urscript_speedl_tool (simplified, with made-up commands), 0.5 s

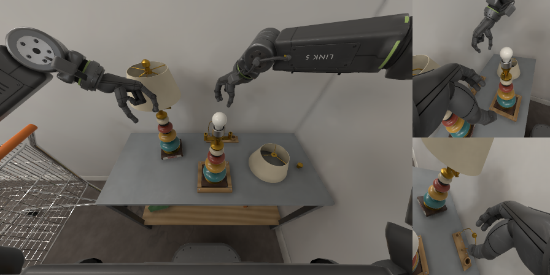R 64 278 424, 0 100 -1, -58 1 82, 34, tips 12 16 105, 20 62 105, 5 62 105, -9 33 55, -18 33 50. L -165 233 297, 36 88 -32, -67 0 -75, 47, tips 12 -9 105, 20 -69 105, 5 -69 105, -8 -34 55, -18 -32 50. Base. Head 0 48. Camera 657, 0 74 67, 100 0 0

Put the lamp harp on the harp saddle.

right: speedl(in_tool([-0.109, 0.106, 0.173, -0.01, 0.00, 0.17]), a=5)
right: rq_move(146)
right: set_thumb([0.000, 0.000, 0.000])
right: set_index([0.000, 0.000, 0.000])
right: set_middle([0.000, 0.000, 0.000])
right: set_ring([0.000, 0.000, 0.000])
right: set_little([0.000, 0.000, 0.000])
left: speedl(in_tool([0.001, 0.000, 0.000, 0.00, 0.00, 0.00]), a=5)
left: rq_move(105)
left: set_thumb([0.000, 0.000, 0.000])
left: set_index([0.000, 0.000, 0.000])
left: set_middle([0.000, 0.000, 0.000])
left: set_ring([0.000, 0.000, 0.000])
left: set_little([0.000, 0.000, 0.000])
set_base([0.000, 0.000, 0.000])
set_head([0.00, 0.00])
